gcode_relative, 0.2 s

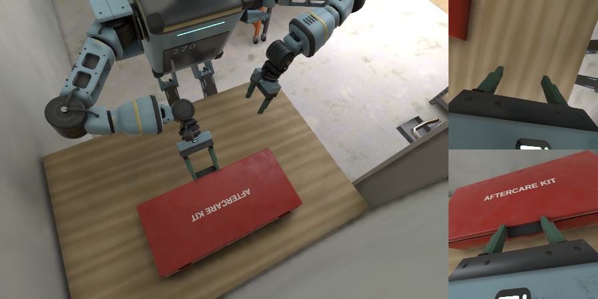R 553 -168 923, 84 0 -54, 0 -100 0, 70. L 376 121 920, 8 -34 -94, -100 -3 -8, 80. Base. Camera 838 -279 1690, -38 24 -89, 44 90 5

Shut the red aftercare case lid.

T1 G91 G1 X-0.1 Y-0.4 Z-3.2 A0.0 B0.0 C0.0 S60.0
